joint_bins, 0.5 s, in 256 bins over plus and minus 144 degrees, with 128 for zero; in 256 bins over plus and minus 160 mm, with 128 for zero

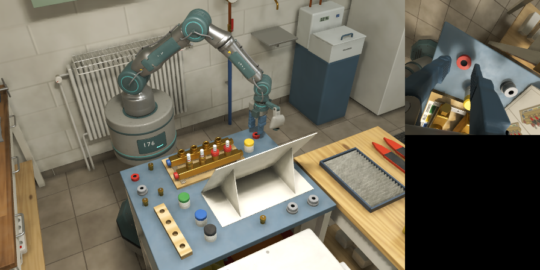R joints -52 44 94 -1 41 132, 398 465 909, 1 -1 -100, 98 19 0, 44. Torso joints 226. Base. Camera 1512 -313 1973, -72 31 -63, 43 90 -5

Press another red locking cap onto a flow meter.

128 130 128 129 126 127 125 128 128 128 128
